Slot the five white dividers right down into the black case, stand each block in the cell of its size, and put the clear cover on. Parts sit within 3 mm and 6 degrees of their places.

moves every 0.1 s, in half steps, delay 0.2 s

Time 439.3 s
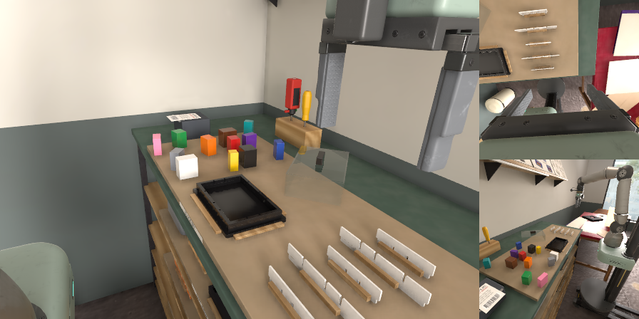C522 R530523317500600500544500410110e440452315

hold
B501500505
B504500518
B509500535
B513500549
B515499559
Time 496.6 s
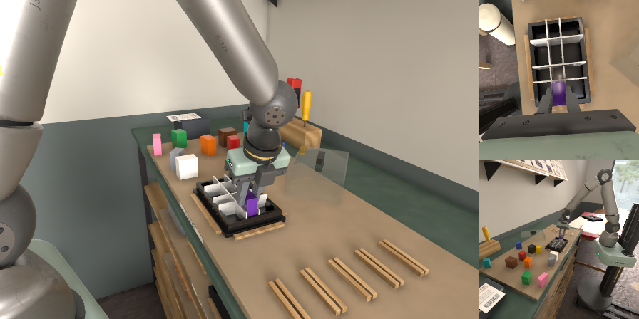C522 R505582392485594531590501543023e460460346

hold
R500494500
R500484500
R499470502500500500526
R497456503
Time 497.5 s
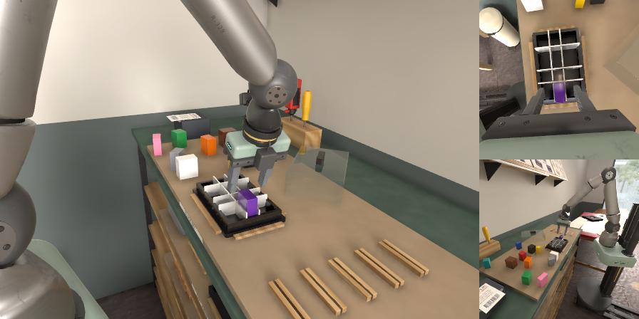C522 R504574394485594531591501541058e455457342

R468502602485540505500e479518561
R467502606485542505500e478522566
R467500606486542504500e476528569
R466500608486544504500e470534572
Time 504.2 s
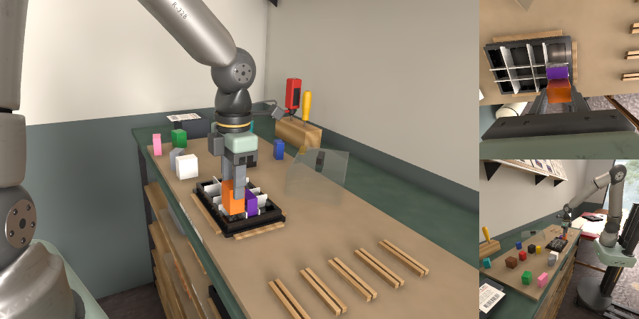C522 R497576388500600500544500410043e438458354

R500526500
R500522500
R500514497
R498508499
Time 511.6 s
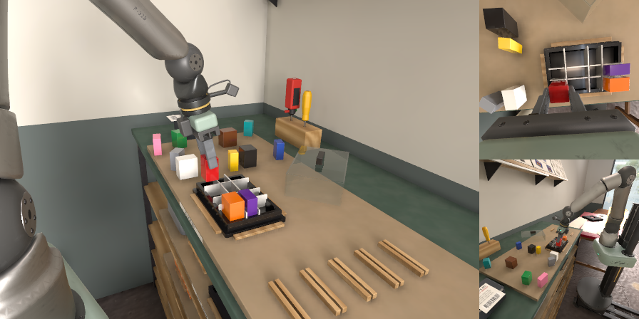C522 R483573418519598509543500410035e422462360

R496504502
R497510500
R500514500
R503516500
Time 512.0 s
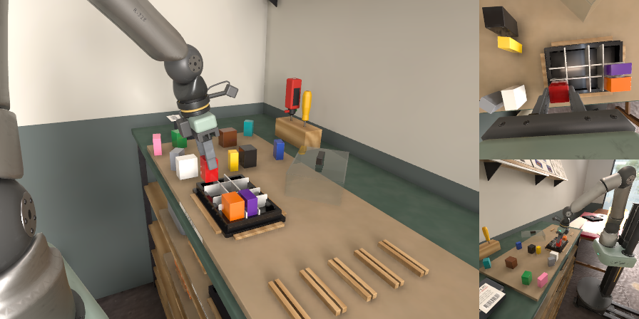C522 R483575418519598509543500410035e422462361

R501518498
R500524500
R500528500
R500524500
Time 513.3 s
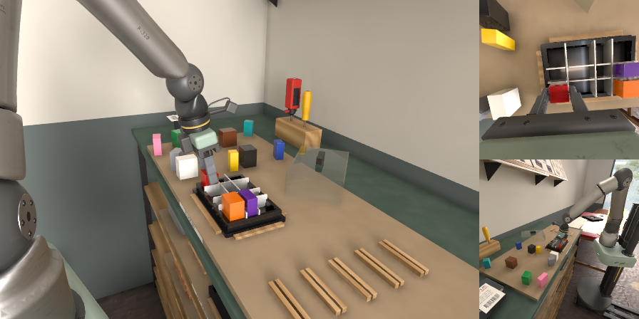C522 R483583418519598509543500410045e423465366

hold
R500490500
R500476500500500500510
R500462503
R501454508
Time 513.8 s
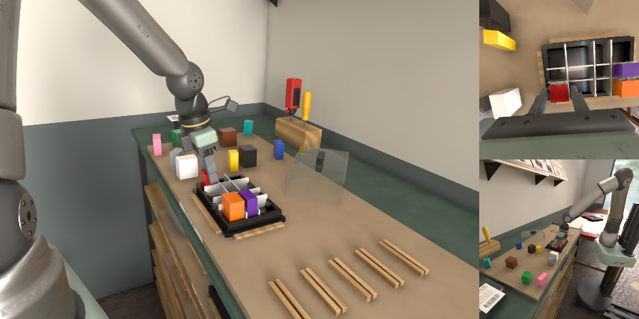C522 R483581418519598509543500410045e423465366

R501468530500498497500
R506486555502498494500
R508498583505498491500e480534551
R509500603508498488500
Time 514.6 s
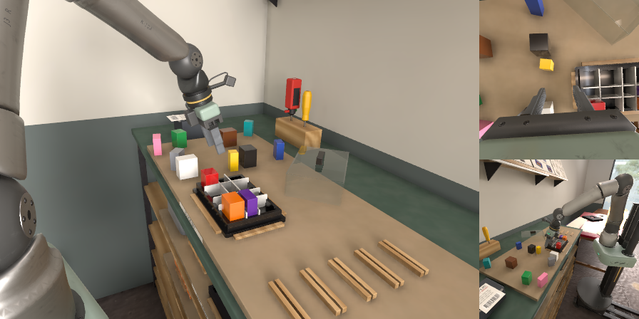C522 R486573446528595514545500411054e418472375

R512498615509498487500
R512498615509498487500
R511498617507498485500
R510498614507498485500
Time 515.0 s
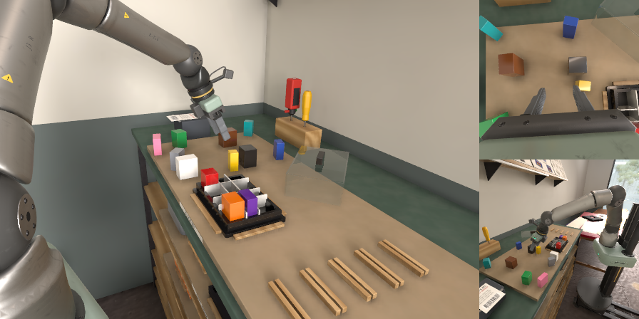C522 R488573472538591520546500411054e417486389

R511498610508498488500
R512498603508498488500
R510500577508498491500
R507504551505498494500
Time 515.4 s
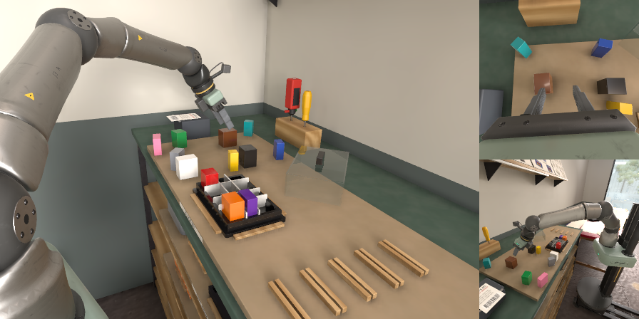C522 R490572497546586524547499412054e422505402

R505508525
R502514510
R500508503
hold
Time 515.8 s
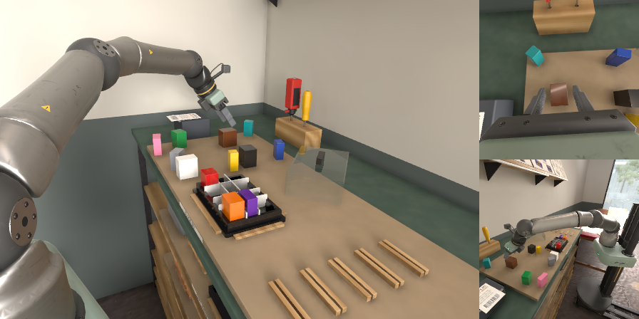C522 R491574506549583526548500412054e429517407

R500502500
hold
R500502500
R500516500500502500500
R497532500
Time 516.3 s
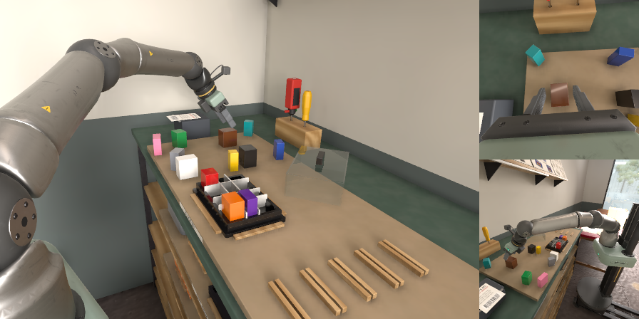C522 R491575506549583527548500412054e429518407

R497538500
R500534500
R502522501
R500510500500502500460
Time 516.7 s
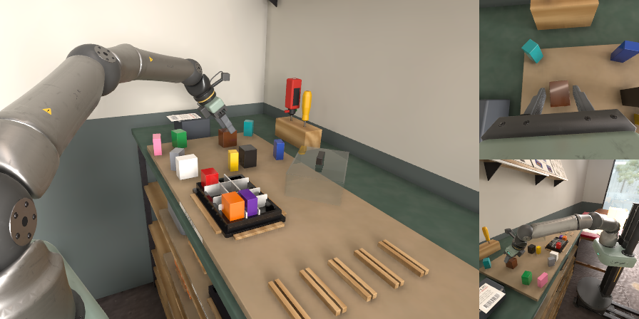C522 R491581506549583526547500412054e428521408

R500502500500500500460
R500502500500500500460
hold
hold
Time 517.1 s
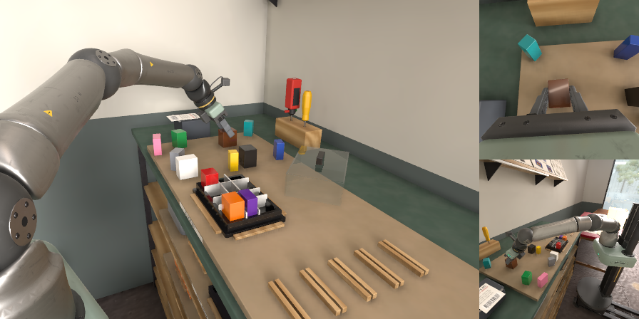C522 R491584507549583526547500412040e428522408

R501490496500498500500
R502476489500494500500
R506444468500482500500e472426474
R511424441500470500500
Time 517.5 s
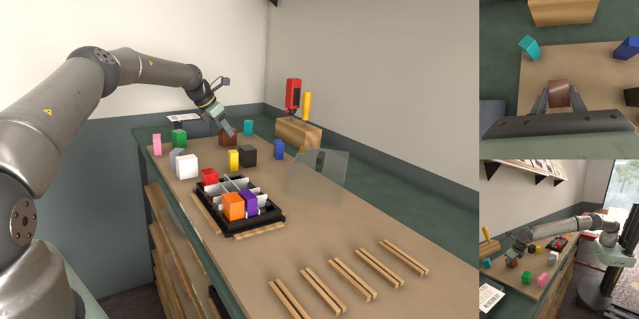C522 R491581505549583527549500413040e427518407

R515426415500460500500
R516448401499452502500
R516472392499448502500
R515490387499444502500
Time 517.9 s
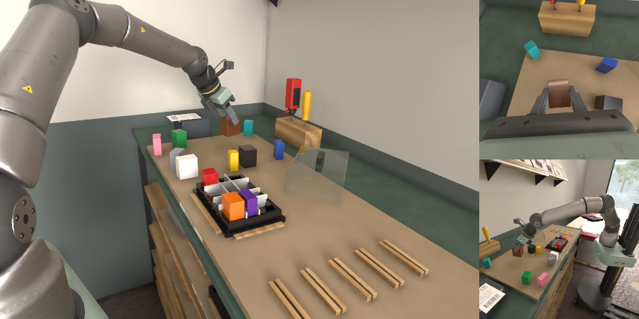C522 R494568491541583539569500427040e424497398

R513500390499446502500
R514498394500448500500e596434398
R513498395498448499500e576454408
R513500398497450500500e567468415
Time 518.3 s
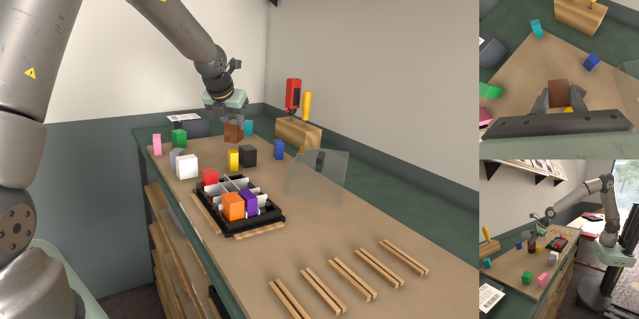C522 R498566464520583553594500466040e447467369

R515500397499450502500e562476421
R515500390500446503500e552482426
R517500385500444503500e540488437
R517502385499444502500e530494449
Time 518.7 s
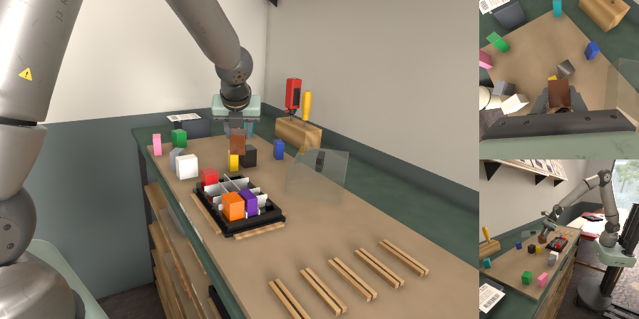C522 R500565440498583556600499505040e459461350

R515510400499452502500e527498468
R511524425500466503500
R508532454499478502500
R505528478499490502500
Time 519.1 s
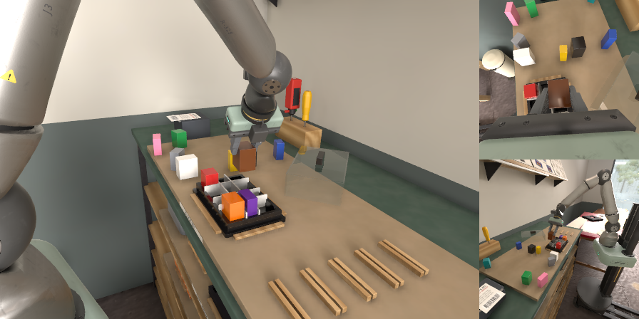C522 R503567420480583552593499537040e463460342

R502520494
hold
hold
hold
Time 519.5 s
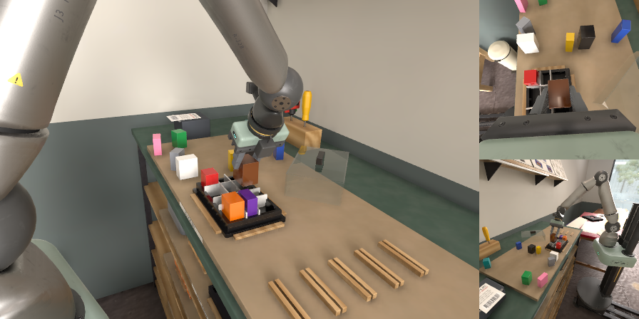C522 R503572416476583550590500543040e468462342

R500502500
R500504500
R500510500500502500500
R500514500
R498516499
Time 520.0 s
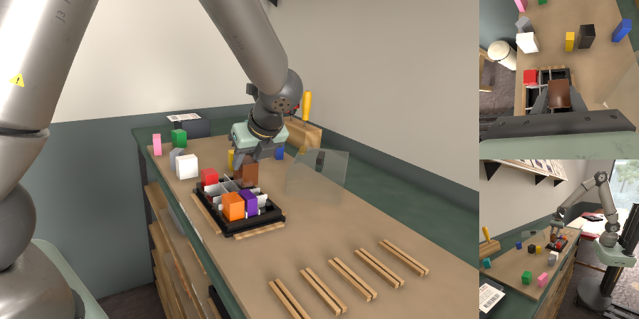C522 R503573416476583551590500543040e469462343

R498518499
R498524499
R500528500
R501522498
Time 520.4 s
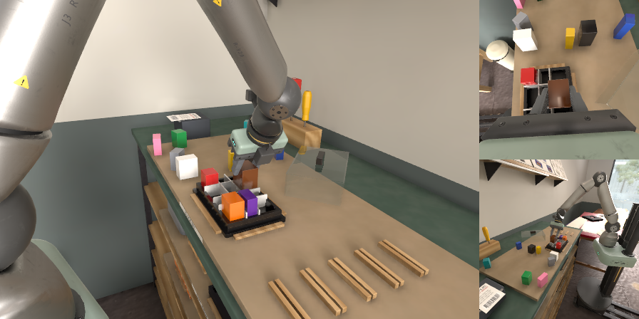C522 R503576416476583551591500542040e471463344

R501514498
R500506500
hold
R500500500
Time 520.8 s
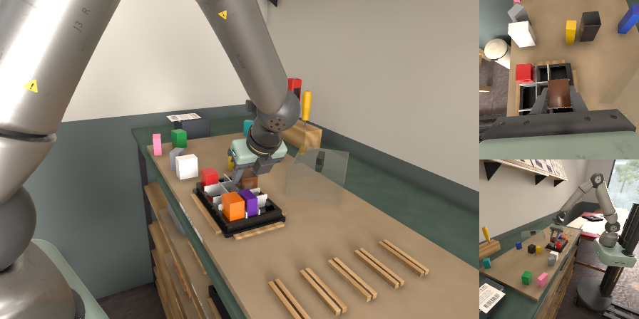C522 R503582416476583551591500542040e474465345

hold
R500500500500500500510
R500500500500500500509
hold
hold
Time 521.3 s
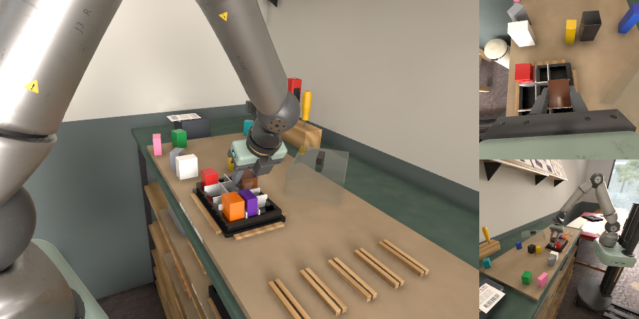C522 R503582416476583551591500542050e474465345

hold
R500490500
R499476502
R500458506
R500448516500502500500
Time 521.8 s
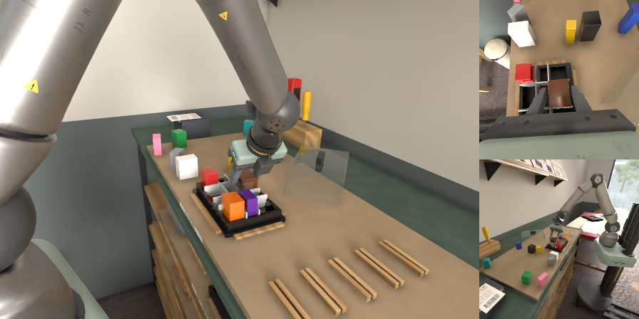C522 R503580416476583551591500542049e472464344

R502462541503508500500
R504482569506512500497
R506496595507516498500
R506498610511520496500
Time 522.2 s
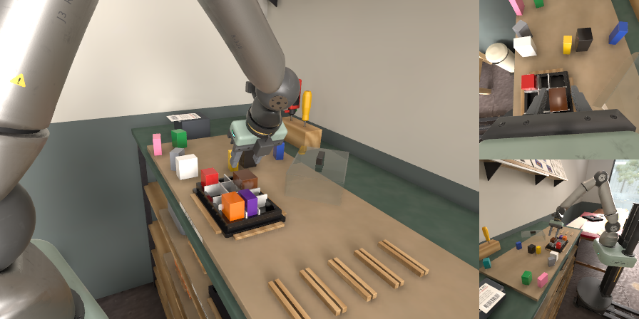C522 R503571420478582552592499540049e468462344

R503498616513522498500
R505498617511522499500
R505498617511522499500
R506498619513522498500e500536558
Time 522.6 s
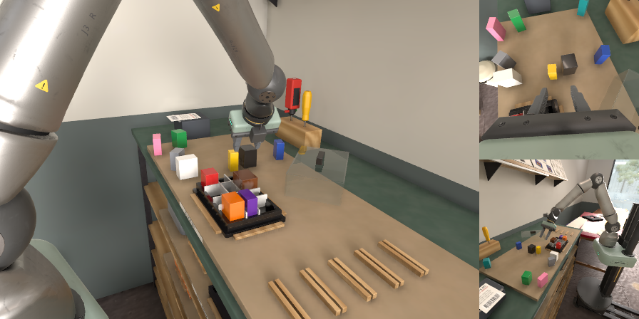C522 R505571447488578561597496524046e471468356

R505498617514520499500e498540561
R504498619514520499500
R506498619516520500500
R506496619516520500500
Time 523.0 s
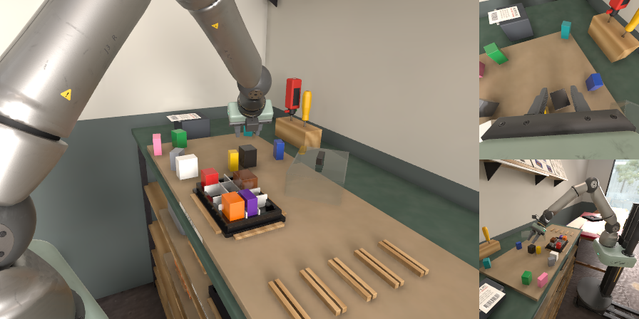C522 R506570470497573568599494511046e471475366

R508496617516520500500
R505496617517518501500
R508498614517518501500
R509498616517518501500
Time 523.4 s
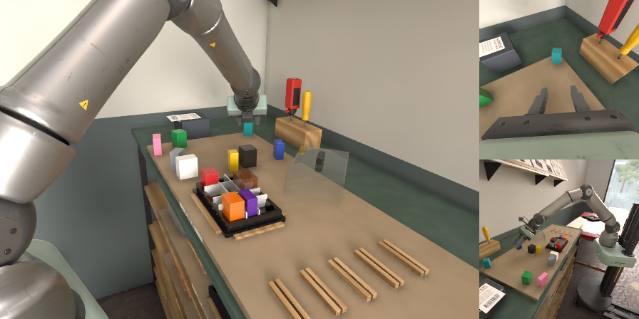C522 R507569500509564576600494493046e468490385

R506498613517518501500
R505500605517516501500
R502508581514512502500
R503520552510508501500
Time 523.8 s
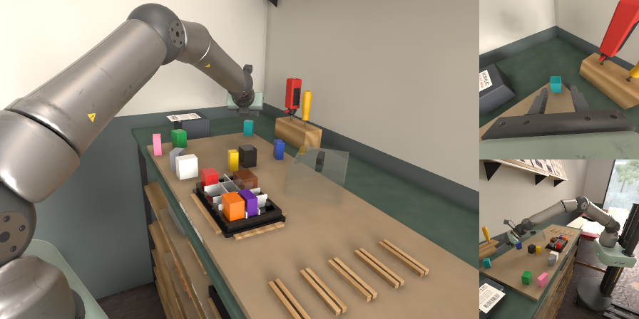C522 R509569522517556581598498481046e462506397

R504522527
R502520510
R500512503
hold
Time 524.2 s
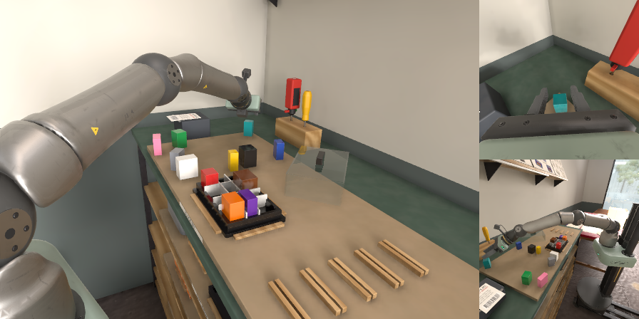C522 R509573535521551584597500475046e459525405

R500500500
hold
R500502500
R500516500500496500500
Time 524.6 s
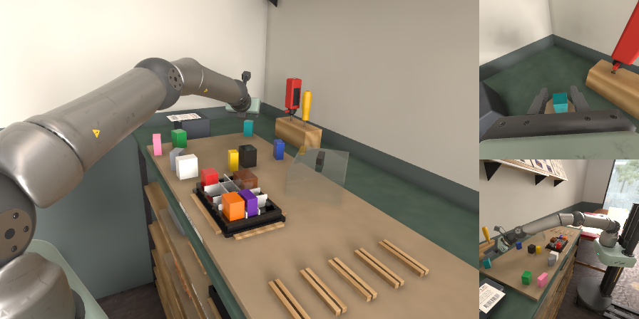C522 R509574535522550584597500475046e459525405

R500532503502494501500
R503538503
R500536500
R498522499
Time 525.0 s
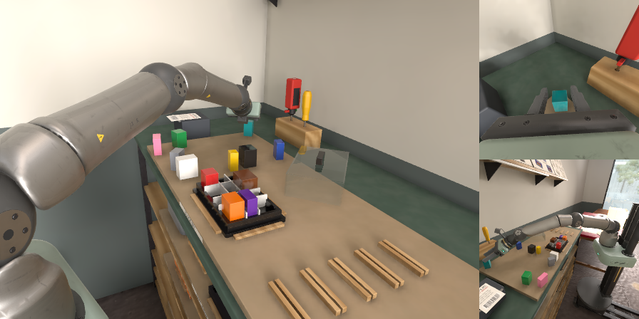C522 R509580535519550585597501478046e462529405

R500510500498500499460
R500504500498500499460
R500504500500500500468
hold
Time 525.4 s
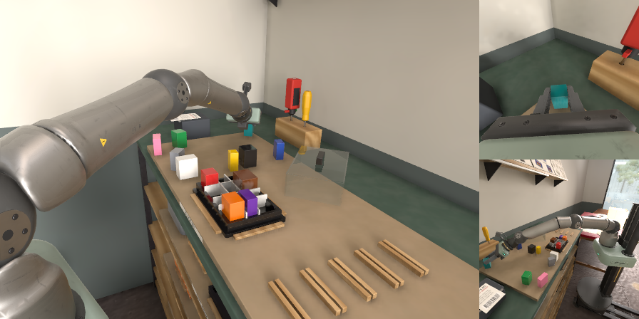C522 R509583535519550584597500478031e462531405

hold
R500492497
R500478494500504500500
R500448476500514500500
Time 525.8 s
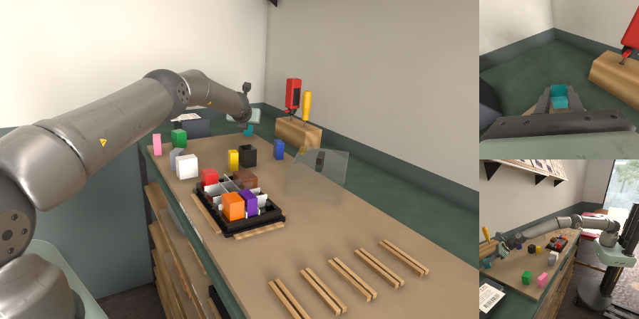C522 R509583535519550584597500478031e462531405

R498430453500524500500
R496432434500534500500
R498450425498540499500
R499460421498542499500
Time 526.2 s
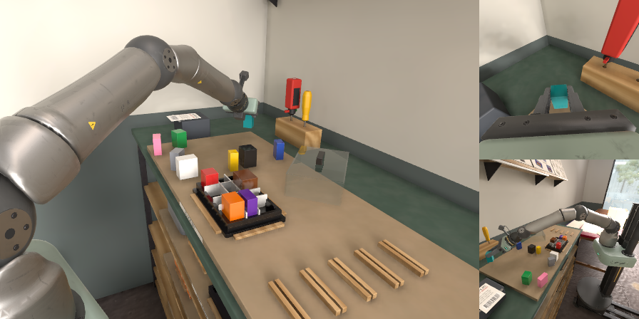C522 R508570526533550580592500462031e453509402

R502472415500546500500e340492505
R501484409500550500500e335532509
R498490404498552499500e340564508
R497492390498558499500e346594502
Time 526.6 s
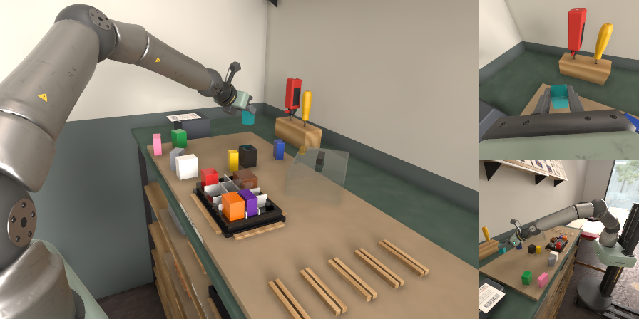C522 R508564507557551565575500434031e422505402

R493494376500566497500e362618498
R490494370501568496500e390624493
R488492369501568496500e424608490
R490496367501568498500e450592491
